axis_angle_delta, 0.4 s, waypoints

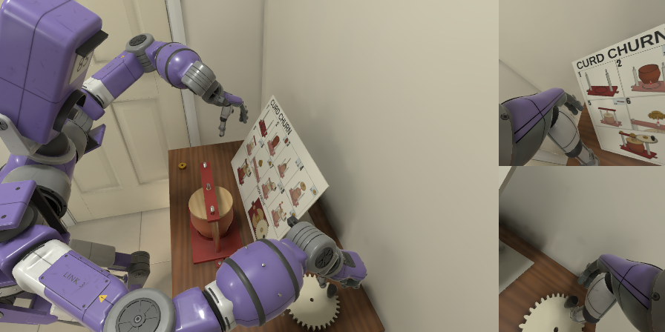R 693 -303 84, -3 0 -100, 100 1 -3, 45, tips 15 16 124, 23 77 125, 6 77 125, -10 40 66. L 542 206 193, 0 -1 -100, -79 -62 0, 86, tips 15 3 125, 24 -97 125, 6 -97 126, -10 -41 66. Base. Camera 431 -579 740, 15 72 -68, 98 -21 0

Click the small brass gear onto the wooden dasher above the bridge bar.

right position: 0.0 0.0 0.0; gripper: 4.6; thumb: 0.0 0.0 0.0; index: 0.0 0.0 0.0; middle: 0.0 0.0 0.0; ring: 0.0 0.0 0.0
left position: 7.7 8.8 -5.8; rotation: 0.01 -0.01 -1.00 21.0; gripper: 8.6; thumb: 0.0 0.0 0.0; index: 0.0 0.0 0.1; middle: 0.0 0.0 0.0; ring: 0.0 0.0 -0.1
base: 0.0 0.0 0.0
